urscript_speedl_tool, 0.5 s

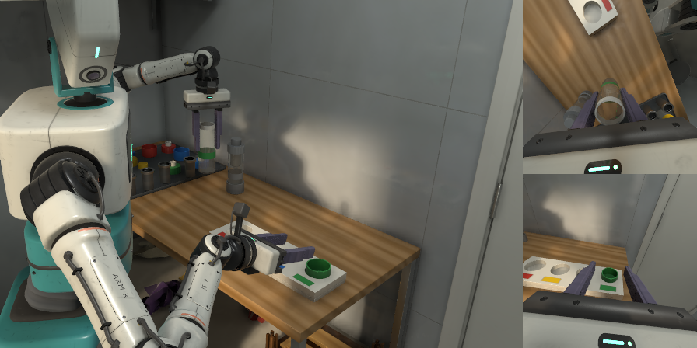R 95 567 960, 66 31 69, 72 0 -69, 68. L -145 499 1414, 0 100 0, -92 0 -38, 51. Camera 1547, 1 38 92, 100 -4 0

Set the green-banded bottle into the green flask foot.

speedl(in_tool([0.000, 0.000, 0.000, 0.00, 0.00, 0.00]), a=5) # right
rq_move(120) # right
speedl(in_tool([0.230, -0.057, 0.000, 0.00, 0.00, 0.20]), a=5) # left
rq_move(177) # left
